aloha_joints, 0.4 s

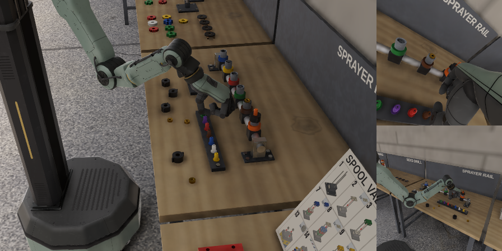R joints 39 30 95 16 -92 -22, 617 -340 892, -2 0 -100, 98 -20 -2, 10, tips 22 35 129, 24 77 130, 8 52 89, -14 49 80. Torso joints 580. Base. Camera 502 -1509 1685, 2 82 -58, 100 -3 -1
[0.676, 0.516, 1.666, 0.271, -1.607, -0.383, 0.09, 0.022, 0.035, 0.129, 0.024, 0.077, 0.130, 0.008, 0.052, 0.089, -0.014, 0.049, 0.080, 0.580, 0.000, 0.000, 0.000]

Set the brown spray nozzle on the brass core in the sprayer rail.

[0.713, 0.439, 1.658, 0.287, -1.516, -0.421, 0.08, 0.022, 0.036, 0.129, 0.024, 0.077, 0.130, 0.008, 0.052, 0.089, -0.014, 0.048, 0.080, 0.580, 0.000, 0.000, 0.000]
